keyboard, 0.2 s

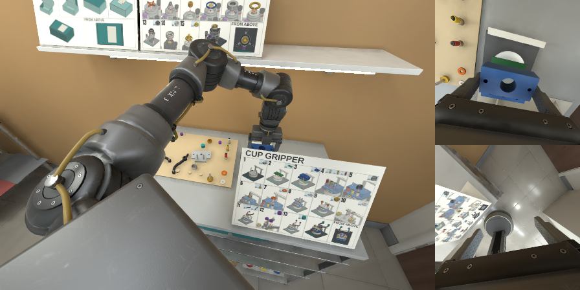R 538 263 66, 0 100 0, 72 0 -69, 110. L 193 506 486, 0 100 -1, 99 -1 -16, 100. Base. Head 44 44. Camera 639, 0 70 72, 100 0 0

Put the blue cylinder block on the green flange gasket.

L> f5 x10
